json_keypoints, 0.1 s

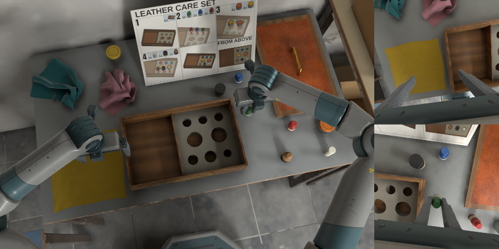R 648 -244 68, 1 0 -100, 0 -100 0, 28. L 550 250 134, 0 0 -100, 0 -100 0, 128. Base. Camera 265 48 1264, 29 -6 -95, -17 -99 1
{"right": {"points": [646.4, -243.9, 187.7, 647.6, -219.8, 67.7, 647.5, -268.2, 67.8]}, "left": {"points": [549.8, 250.4, 254.2, 549.6, 176.4, 134.2, 549.5, 324.4, 134.2]}, "base": [0.0, 0.0, 0.000]}

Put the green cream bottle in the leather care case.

{"right": {"points": [647.7, -227.4, 236.3, 648.6, -206.9, 116.3, 648.5, -248.6, 116.4]}, "left": {"points": [549.6, 250.5, 254.3, 549.4, 176.5, 134.3, 549.4, 324.5, 134.3]}}
